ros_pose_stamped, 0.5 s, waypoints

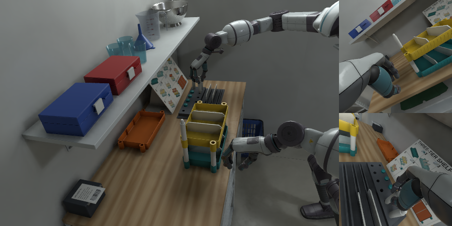R 717 -516 122, -1 0 -100, 94 34 -1, 10, tips 22 41 152, 34 70 154, 8 74 154. L 678 267 152, 27 -8 -96, -91 30 -28, 21, tips 21 -38 153, 33 -78 154, 9 -79 155. Base. Camera 870 963 883, 4 -83 -55, -99 3 -12
right_pose: {position: {x: 0.7170, y: -0.5161, z: 0.1219}, orientation: {x: -0.573, y: -0.820, z: 0.002, w: 0.002}}
right_gripper: {position: 0.0101}
right_thumb: {thumb_x: 0.0217, thumb_y: 0.0415, thumb_z: 0.1522}
right_index: {index_x: 0.0338, index_y: 0.0702, index_z: 0.1543}
right_middle: {middle_x: 0.0083, middle_y: 0.0737, middle_z: 0.1543}
left_pose: {position: {x: 0.6782, y: 0.2666, z: 0.1516}, orientation: {x: -0.580, y: 0.803, z: -0.113, w: 0.085}}
left_gripper: {position: 0.0206}
left_thumb: {thumb_x: 0.0213, thumb_y: -0.0375, thumb_z: 0.1533}
left_index: {index_x: 0.0333, index_y: -0.0783, index_z: 0.1545}
left_middle: {middle_x: 0.0091, middle_y: -0.0787, middle_z: 0.1548}
base: {forward: 0.0000, left: 0.0000, turn_left: 0.000}

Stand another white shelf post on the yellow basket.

right_pose: {position: {x: 0.7175, y: -0.5154, z: 0.1380}, orientation: {x: -0.573, y: -0.820, z: 0.002, w: 0.002}}
right_gripper: {position: 0.0004}
right_thumb: {thumb_x: 0.0240, thumb_y: 0.0643, thumb_z: 0.1437}
right_index: {index_x: 0.0309, index_y: 0.0584, index_z: 0.1501}
right_middle: {middle_x: 0.0077, middle_y: 0.0611, middle_z: 0.1492}
left_pose: {position: {x: 0.6781, y: 0.2664, z: 0.1518}, orientation: {x: -0.580, y: 0.803, z: -0.113, w: 0.085}}
left_gripper: {position: 0.0209}
left_thumb: {thumb_x: 0.0212, thumb_y: -0.0377, thumb_z: 0.1533}
left_middle: {middle_x: 0.0090, middle_y: -0.0788, middle_z: 0.1548}
base: {forward: 0.0002, left: 0.0001, turn_left: 0.000}
